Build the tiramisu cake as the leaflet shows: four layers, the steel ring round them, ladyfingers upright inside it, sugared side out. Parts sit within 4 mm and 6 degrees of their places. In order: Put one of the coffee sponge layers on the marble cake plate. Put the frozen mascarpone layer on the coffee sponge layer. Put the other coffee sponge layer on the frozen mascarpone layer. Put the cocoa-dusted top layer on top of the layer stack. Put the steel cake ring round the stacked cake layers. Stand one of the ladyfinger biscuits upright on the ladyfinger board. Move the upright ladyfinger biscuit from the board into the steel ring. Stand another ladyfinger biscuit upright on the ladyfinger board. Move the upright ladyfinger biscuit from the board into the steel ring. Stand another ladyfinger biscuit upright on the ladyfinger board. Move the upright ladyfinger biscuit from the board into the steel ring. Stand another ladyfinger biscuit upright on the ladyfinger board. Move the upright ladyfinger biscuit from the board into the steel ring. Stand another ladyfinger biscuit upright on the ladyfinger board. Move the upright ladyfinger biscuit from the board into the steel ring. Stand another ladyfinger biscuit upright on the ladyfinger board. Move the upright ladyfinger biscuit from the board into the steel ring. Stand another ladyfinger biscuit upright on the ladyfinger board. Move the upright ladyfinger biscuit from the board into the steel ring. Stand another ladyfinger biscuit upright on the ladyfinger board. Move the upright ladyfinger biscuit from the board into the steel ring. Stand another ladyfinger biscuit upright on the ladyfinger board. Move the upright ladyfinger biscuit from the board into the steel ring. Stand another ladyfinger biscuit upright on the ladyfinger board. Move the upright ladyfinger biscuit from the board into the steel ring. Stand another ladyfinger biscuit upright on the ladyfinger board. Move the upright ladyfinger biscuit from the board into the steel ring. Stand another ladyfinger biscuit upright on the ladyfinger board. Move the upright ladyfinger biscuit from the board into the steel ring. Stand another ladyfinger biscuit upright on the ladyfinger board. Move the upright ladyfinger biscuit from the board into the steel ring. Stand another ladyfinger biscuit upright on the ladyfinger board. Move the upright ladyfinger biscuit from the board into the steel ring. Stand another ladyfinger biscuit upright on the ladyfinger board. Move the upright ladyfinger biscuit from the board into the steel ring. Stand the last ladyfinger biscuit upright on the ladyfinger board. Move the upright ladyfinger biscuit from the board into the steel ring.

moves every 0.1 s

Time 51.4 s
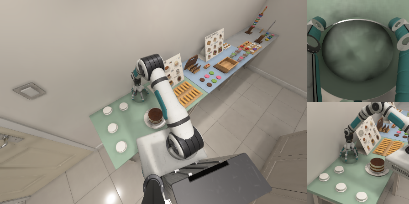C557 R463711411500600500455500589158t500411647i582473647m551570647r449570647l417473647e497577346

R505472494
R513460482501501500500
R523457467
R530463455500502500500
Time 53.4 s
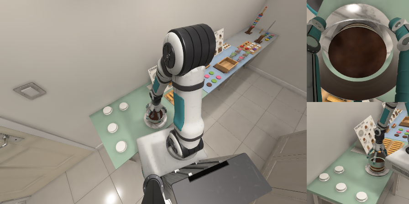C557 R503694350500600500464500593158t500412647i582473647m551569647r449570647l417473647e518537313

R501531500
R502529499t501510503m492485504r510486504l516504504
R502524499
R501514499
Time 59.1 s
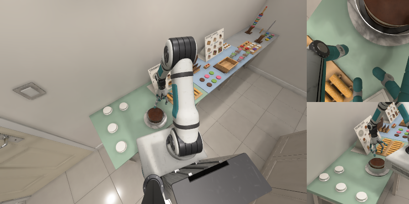C557 R523699382516595475453530583058t500461647i612463629m521529647r479529647l387463629e523556340

R511504518497497497500t500503500
R511504517497497497500t500502500
R511504517496497498500
R511504518496497498500
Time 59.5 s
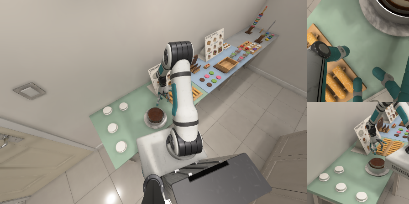C557 R528701390521593470450537579056t500464647i612463629m521529647r479529647l387463629e523563346

R511504518496497497500
R510504518496497497500
R510504518496497497500
R510505517496497497500
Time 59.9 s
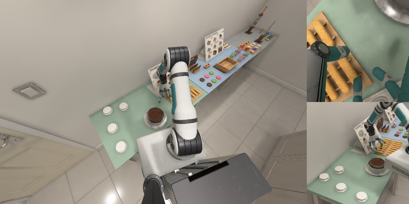C557 R532702398526590465449544574056t500464647i612463629m521529647r479529647l387463629e524571351

R510505516496497498500
R509504515496497498500
R508503514497498498500
R507502510498499498500
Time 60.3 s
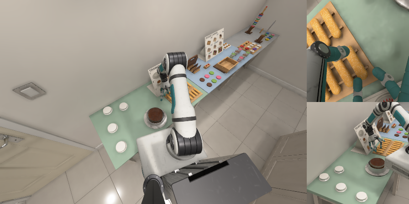C557 R536705405530587460447550569056t500464647i612463629m521529647r479529647l387463629e525580356

R505502507498499498500
R504501506
R504501505499499499500
hold
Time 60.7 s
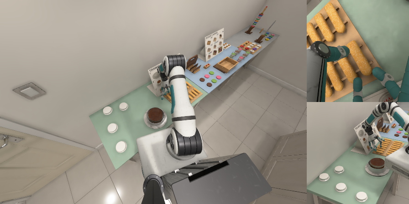C557 R538705408532585458447553567056t500464647i612463629m521529647r479529647l387463629e525584358

R501500500
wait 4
R500499499
hold
hold
R501506496500501500500
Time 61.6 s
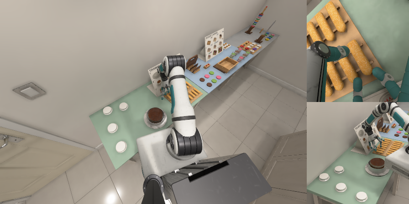C557 R538705408533585459447553567056t500464647i612463629m521529647r479529647l387463629e525584358

R503512494
R504513495
R503509497
R501506497
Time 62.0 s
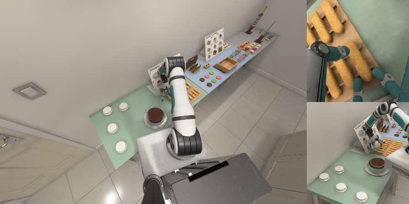C557 R539711406532585458448553567056t500464647i612463629m521529647r479529647l387463629e525587359

R501504498t500502500m499498500r502498500
R500502499t500503499m499498499r502498499l500500501
R500501500t500505498i498501502m497496498r503496498l502501502
R499501500t500506498i496502504m497496498r504496498l505502505
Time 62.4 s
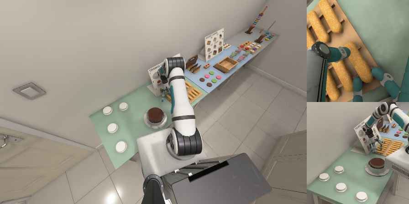C557 R539712406532585458448553567051t500467646i612463629m520527646r480527646l387463629e525588359

R499501501t500503499i494502505m498498499r502497499l506502505
Rt500502500i494502505m498498500r502498500l506502505
R500500500t500501500i494502505r502498500l506502505
R500499500t500502500i494502505l506502505
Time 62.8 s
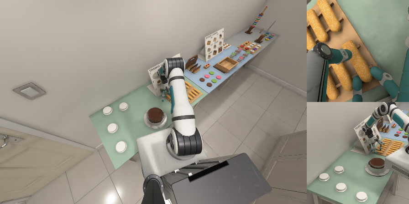C557 R539713407532585458448553567045t500471645i606466635m519524645r481524646l395465635e525589360

R500497500i494502504m497498499r503498499l506502504
R500490499t500502499i494502504l506502504
R500482498502501500500i493502504m497498499r503498499l505502503
R500474497510504503500t500501500i494502504l505502503
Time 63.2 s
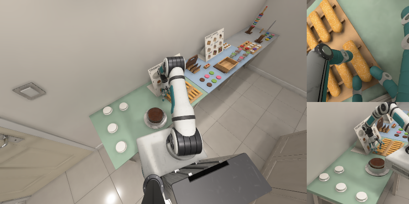C557 R538709407532585459448552568042t500473644i598468640m519523645r482523646l401468640e525585358

R501471495518506507500i495501503l505502503
R501476493525508510500
R499486493529511512500t500501500
R498493494531512513500m497499500
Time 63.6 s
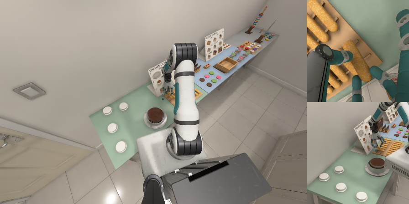C557 R537700406517598488453518587041t500473645i594469643m519523645r482522645l406470643e530562346

R497497495531512512500
R497500495529512511500m496498499r503499499
R496502496528512511500t500501500m496498499r504498499
R496503498528512510500
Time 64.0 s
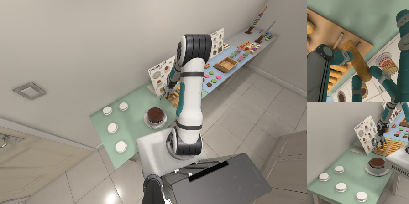C557 R535700405502595530471471591040t500474645i594469643m519522646r482522645l406470643e534551336

R496504498528511509500
R495505499527510509500
R495506500527509508500
R496507501527508507500m496498499
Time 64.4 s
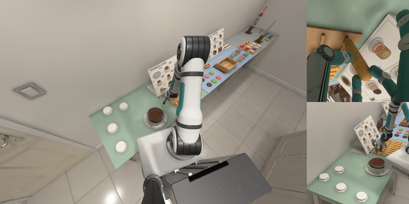C557 R533701406499576566490435575038t500475645i594469643m519522646r482521645l406470643e534555340

R497506500523506506500t500501500
R497504500518504504500
R498502500511503502500m496499499
hold
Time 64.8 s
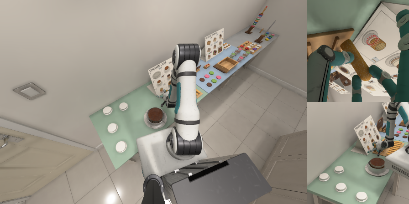C557 R532703407500556583500417556037t500476644i594469643m519521646r482521645l406470643e532566349

hold
hold
R501503500503498503500
R501506501506498505500
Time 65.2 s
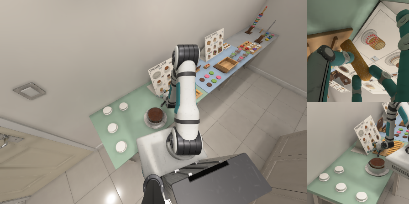C557 R532703407500555584500416555037t500476644i594469643m519521646r482521645l406470643e533568350

R502507501505499503500
R501506501
R500504500
R500503499
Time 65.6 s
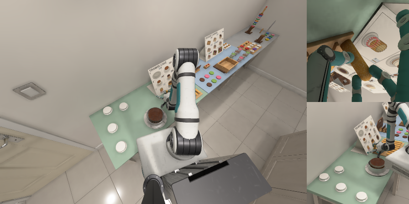C557 R532706408497550587503413550037t500476644i594469643m519521646r482521645l406470643e534573353

Rt500498501i505499497m497501500r503500500l495498497
R501501498t500495502i513496492m499502501r501502501l487496491
R501502498t500490502i513496491m502506501r498506501l484495489
R500503498t500495501i512496491m499503500r500503500l488496491
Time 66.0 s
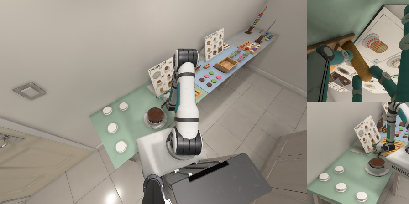C557 R532707408497550587503413550045t500471646i605466636m519524647r481524647l395466636e535574354

R500503498t500495500i505499496m501505500r499505500l492497493
R500502497t500494500i505499496m503505500r497506500
R501502497i504499496r497506500l496499496
Ri503499497r498503500
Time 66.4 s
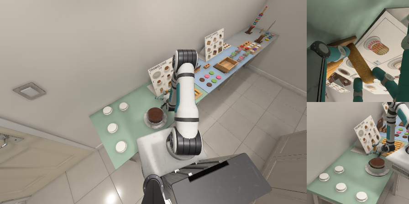C557 R532708407497550587503414550058t500463646i610464632m521530647r478530647l390464632e534575354

R501500499i503499497
Rl498499498
hold
R500499499i503499497l496498496
R500499499499500500500t500498500m501501500r499501500l496499496
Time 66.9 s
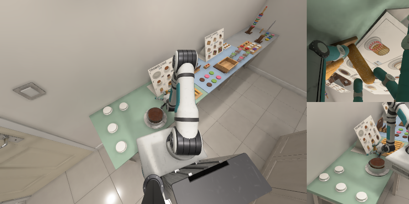C557 R532708407497550587503414550060t500462647i611464631m522531647r478531647l390464632e535575354

R501496500494500499500t500497500m502502500r498502500l497499497
R501493502488501499500
R501490503482502499500
R501489504477502498500
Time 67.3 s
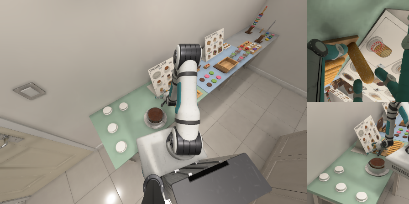C557 R533707407499563577502423564066t500459647i611464631m524533647r476533647l389464631e534565348

R500488506474503499500
R500489507474503501500
R500490507474503502500
R502491508474504503500t500503500i502499498m498497500r502498500
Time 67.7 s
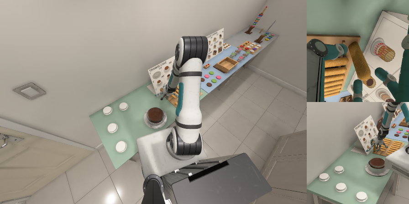C557 R533703410501590544507456590066t500459647i611464631m524533647r476533647l389464631e533554339

R501491510473504506500t500506500m496494500r504495500
R501492510473504508500t500509500m494492500r506492500
R500493510476503508500t500510500m496495500r506491500
R502495508480502506500t500505500m496495500r503495500
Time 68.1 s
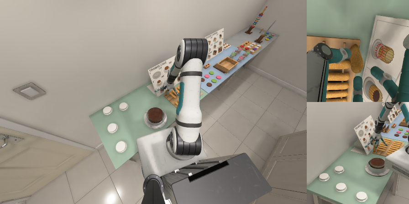C557 R532700413492599509514492599046t500470647i613463629m519526647r482525647l389464631e535558342

R502497504488501504500t500505500m496495500r503495500
R501499501495501502500t500505500m496495500r503495500
Rt500505500m496495500r503496500
Rt500505500m496495500r504495500
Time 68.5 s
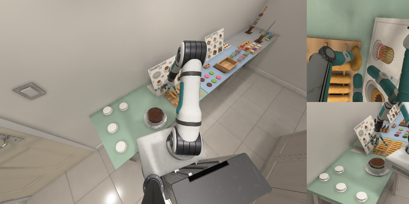C557 R533699414489599501516500599034t500475647i613463629m515520647r485520647l389464631e536561345

R500499499t500505500m496495500r504495500
Rt500505500m496495499
Rt500505500m496495499r504495499
Rt500505500m497495500r504495500
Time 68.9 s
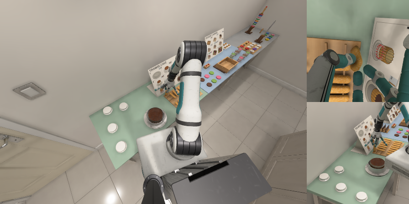C557 R533699414489599501516500599022t500481647i613463629m511515647r489516647l389464631e536561345

Rt500505500m497496500r503495500
Rt500505500m497496500r503496500
Rt500505500m496495500r504495500
Rt500502500m497495500r504495500
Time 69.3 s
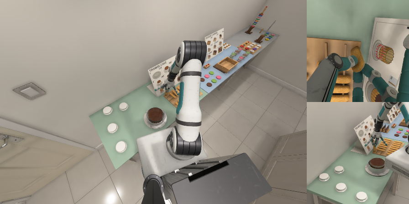C557 R533699414489599501516500599011t500486648i613463629m507511648r492511648l389464631e536561345

Rt500503498m499497498r502497498l499500499
Rt500507496i498501502m497496496r503496496l501500500
Rt500511493i495502505m495494494r504494494l504501503
Rt500510494i492503507l506502505
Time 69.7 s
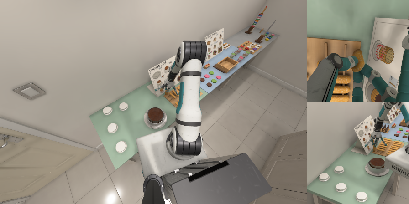C557 R533699414489599501516500599009t500487646i609465632m507510646r493510646l394465635e536561345

R499495498501497500500t500510495i492502506r504493496l505502504
R498489496501493500500i493502505m496493496l503501502
R494486490501482499500i494502504l502501501
R488487484502467497500i494502504
